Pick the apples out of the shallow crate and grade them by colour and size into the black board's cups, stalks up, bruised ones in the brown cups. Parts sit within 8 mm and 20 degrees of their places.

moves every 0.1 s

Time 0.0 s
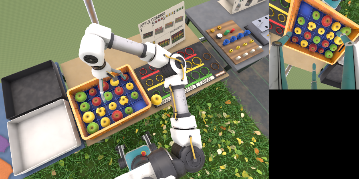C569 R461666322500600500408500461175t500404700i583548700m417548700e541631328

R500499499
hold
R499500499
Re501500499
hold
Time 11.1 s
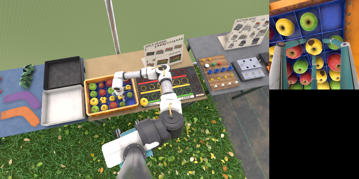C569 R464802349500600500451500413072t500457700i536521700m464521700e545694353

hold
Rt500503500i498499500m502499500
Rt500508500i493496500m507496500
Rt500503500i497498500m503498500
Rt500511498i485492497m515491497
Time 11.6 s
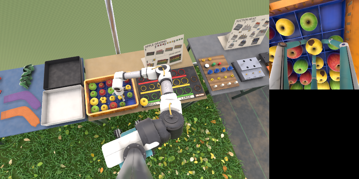C569 R464802349500600500451500413062t500463700i532519700m467519700e545694353

Rt500520495i474485493m526485493
Rt500528492i465480488m535480488
Rt500526493
R499492499
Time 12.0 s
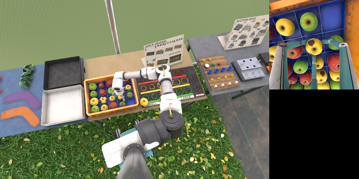C569 R464802349500600500451500413057t500466698i530518699m469518699e545694353

R499484499t500523494m534480488
R499473499
R500466498
R500459499
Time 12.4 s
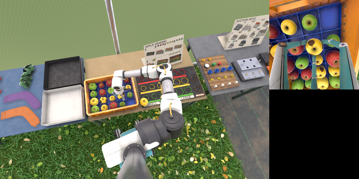C569 R464795349500600500451500413057t500466698i530518699m469518699e547691355

R501457499
R502463499
R503473499
R502484499
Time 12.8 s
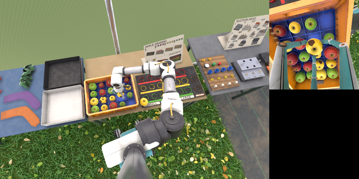C569 R465782349500600501451500413057t500466698i530517699m469518699e550685357

hold
R500497499
hold
hold
R505488500e507491502
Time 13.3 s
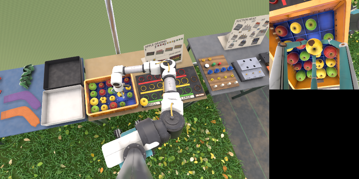C569 R465781349500600500451500413057t500466698i530517699m469518699e550684357

R513477502
R528469506
R543470509i465481488m534481488
R555478512
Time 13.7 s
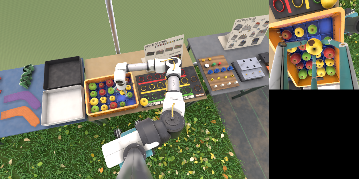C569 R474772351500600501451501413057t500466698i530518699m469518699e560678357

R561488513
R564498513e560487479
R564503512e558486476
R565506512
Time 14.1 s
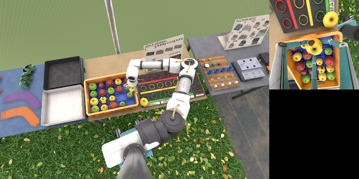C569 R495770356500600500451500413057t500466698i530518699m469518699e581673350

R564507511
R564507511
R564507510
R564506511
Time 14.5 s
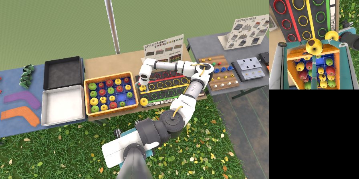C569 R518773361500600500451500413057t500466698i530518699m469518699e598669339

R565506510500500499500
R565506509
R565507509
R565507508
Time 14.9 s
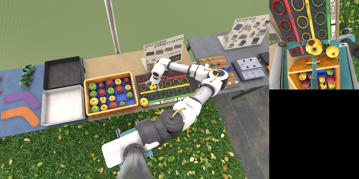C569 R541776365500600500451500413057t500466698i530518699m469518699e611665326

R565506508
R566506507
R565506507
R566507506t500522495i465482488m535481488
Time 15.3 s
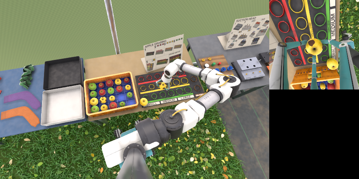C569 R564779368500600500451500413057t500466698i530518699m469518699e619660315

R565506506
R566506505
R565506505
R566507504
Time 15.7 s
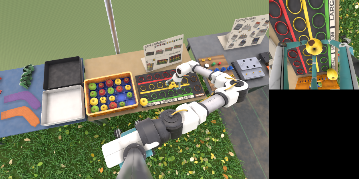C569 R587782371500600500451500413057t500466698i530518699m469518699e623656308

R566506503
R566506503
R566506502
R565506502
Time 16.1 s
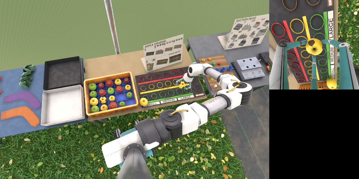C569 R611785372500600500451500413057t500466698i530518699m469518699e625655304

R565506501
R565506501
R564507501
R561509501
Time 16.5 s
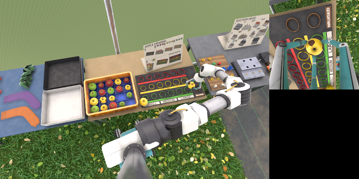C569 R634788373500600500451500413057t500466698i530518699m469518699e624656305

R556511500i464482487m536482487
R548513499
R538516499
R524519499e487528520
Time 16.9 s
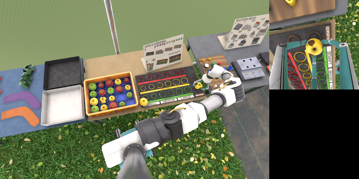C569 R652793373500600500451500413057t500466698i530518699m469518699e621662310

R512521499e486525518
R503517499
R500513499
hold
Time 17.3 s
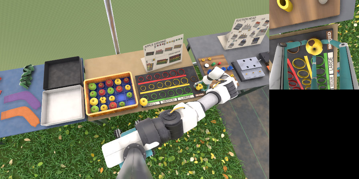C569 R656801374500600500451500413057t500466698i530518699m469518699e618668314

hold
R498498497
hold
hold
hold
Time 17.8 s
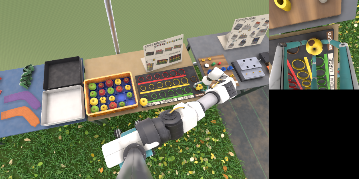C569 R656802374500600500451500413057t500466698i530518699m469518699e618669314

hold
R497496497
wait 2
R497496498
hold
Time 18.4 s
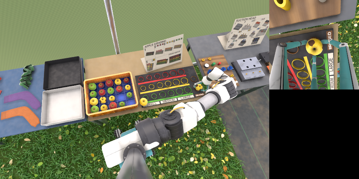C569 R655802373500600500451500413057t500466698i530518699m469518699e618669314

hold
Rt500518496i469486490m531485490
Rt500508499i487494497m513494497
Rt500499500i501500500m499500500
Rt500499500i501500500m499500500
Rt500498500i501501500m499501500
Rt500498500i501501500m499501500
Rt500496500i503502500m497502500
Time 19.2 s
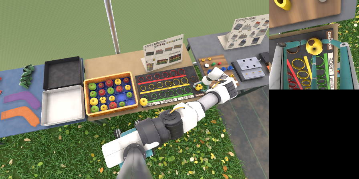C569 R655802373500600500451500413063t500463698i533519699m466520699e618668314

Rt500495500i504502500m496502500
Rt500496501m497501500
Rm499500500
Rt500499501
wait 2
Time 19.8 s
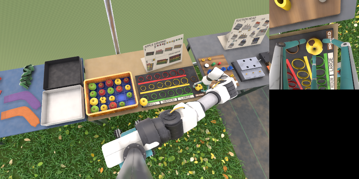C569 R655801373500600500451500413072t500458699i537521699m463521699e618668314

R495487498
R489476498
R472471497500499501500
R454473496500497501500
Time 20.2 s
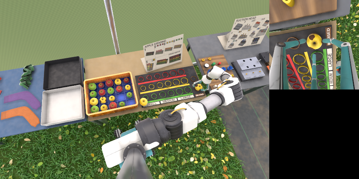C569 R650795373500600501452501412072t500458699i537521699m463521699e621663311

R440479496499494500500
R434484497499491500500
R432488497499489500500
R432490497500487501500
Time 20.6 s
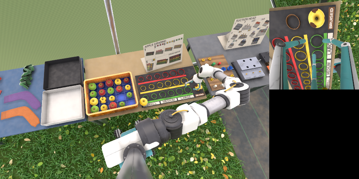C569 R627790372501600500462501408072t500458699i537521699m463521699e624657305

R433491497500485501500
R433491497499483501500
R432492497499482500500
R432492498500482500500
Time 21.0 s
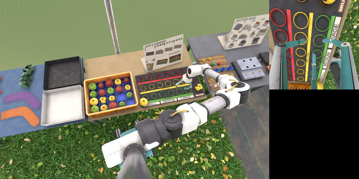C569 R604788372500600500482500402072t500458699i537521699m463521699e624656306

R433492497500482500500
R433491497500482500500
R432491497499482501500
R433492497499482500500
